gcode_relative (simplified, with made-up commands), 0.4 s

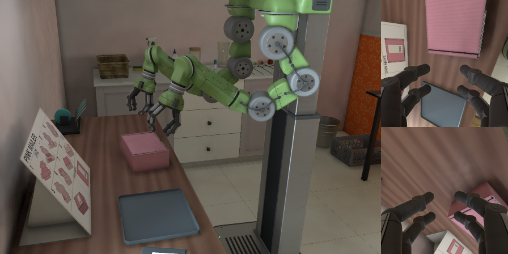R 538 -185 955, 33 7 -94, -79 56 -24, 30, tips 18 -23 146, 18 23 146, -18 23 147, -18 -23 147. L 474 122 979, 41 7 -91, -90 -16 -41, 45, tips 19 31 147, 18 -30 147, -18 -30 147, -18 29 146. Base. Camera 621 1380 1475, -19 -91 -36, -98 20 2

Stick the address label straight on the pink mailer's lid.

T2 G91 G1 X-0.5 Y2.0 Z1.0 A0.0 B0.0 C0.0 S34.2
T2 M100 (thumb) 0.0 -0.2 -0.1
T2 M100 (index) 0.0 0.9 0.0
T2 M100 (middle) 0.0 0.7 0.0
T2 M100 (ring) 0.0 0.6 0.1
